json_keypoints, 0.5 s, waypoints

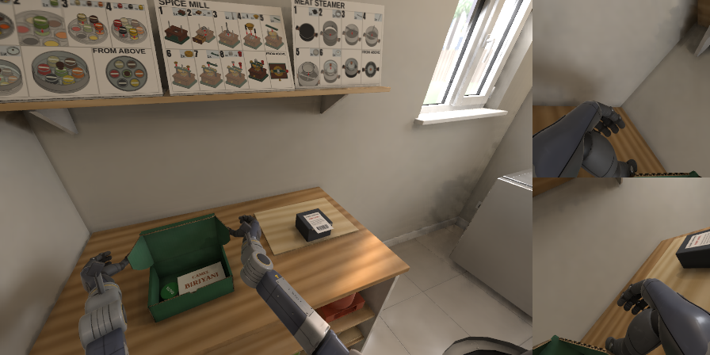R 696 -117 167, 83 50 -26, 52 -86 0, 51, tips 15 13 125, 21 79 125, 4 79 125, -13 80 122, -28 82 109. L 672 247 169, 91 -32 -26, -33 -95 0, 51, tips 15 -13 124, 21 -80 125, 4 -79 126, -12 -80 122, -27 -82 109. Base. Camera 120 -30 673, 83 -29 -48, -33 -94 0
{"right": {"points": [596.4, -177.3, 197.7, 677.2, -86.7, 167.1, 714.0, -147.5, 166.7], "thumb": [14.7, 13.2, 124.5], "index": [21.1, 79.1, 125.2], "middle": [4.2, 79.4, 125.4], "ring": [-13.0, 79.7, 121.7], "little": [-27.6, 81.5, 109.3]}, "left": {"points": [562.1, 284.7, 200.4, 660.0, 213.2, 169.5, 683.2, 280.6, 169.2], "thumb": [14.7, -13.1, 124.1], "index": [21.0, -79.5, 125.2], "middle": [4.1, -79.3, 125.5], "ring": [-12.4, -80.3, 121.6], "little": [-27.2, -82.1, 109.1]}, "base": [0.0, 0.0, 0.000]}

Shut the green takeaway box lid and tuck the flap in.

{"right": {"points": [618.7, -174.5, 200.6, 660.5, -61.3, 167.6, 717.2, -104.4, 168.6], "thumb": [15.7, 13.0, 124.5], "index": [21.1, 79.0, 125.1], "middle": [4.3, 79.5, 125.4], "little": [-27.7, 81.6, 109.3]}, "left": {"points": [571.8, 279.0, 200.8, 641.4, 180.3, 167.7, 685.1, 236.8, 168.2], "thumb": [15.7, -12.6, 124.1], "ring": [-12.5, -79.4, 121.6], "little": [-27.1, -82.0, 109.1]}, "base": [0.0, -0.1, 0.000]}
